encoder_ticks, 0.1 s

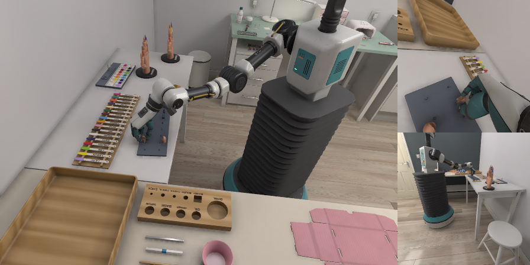R joints 67 -7 37 -7 -60 6, 756 -159 806, 0 0 -100, 100 1 0, 5, tips 15 32 124, 16 59 126, 6 44 73, -10 40 65, -21 39 59. Torso joints 247. Base. Camera 1004 558 1516, -44 -60 -66, -85 53 8
2807,1970,2471,1967,1364,2115,5,15,32,124,16,59,126,6,44,73,-10,40,65,-21,39,59,247,0,0,2048

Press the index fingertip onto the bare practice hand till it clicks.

2806,1970,2477,1967,1358,2114,0,16,43,121,17,48,122,6,44,70,-10,40,62,-20,39,56,247,0,0,2048
